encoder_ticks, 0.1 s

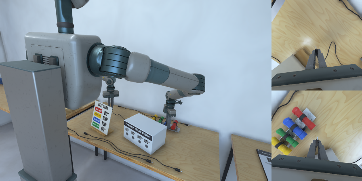R joints 71 42 -106 78 -100 59 -87, 635 -346 84, 1 0 -100, -80 -60 0, 11. L joints 83 27 -120 96 -103 58 -55, 575 153 127, 1 1 -100, 78 -63 0, 11. Torso joints 924. Base. Camera -420 -574 739, 84 42 -33, 46 -89 5
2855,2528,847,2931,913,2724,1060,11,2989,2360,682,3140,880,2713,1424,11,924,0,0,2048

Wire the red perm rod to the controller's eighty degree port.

2867,2548,845,2944,921,2728,940,0,3006,2288,694,3174,885,2744,1386,0,924,0,0,2048
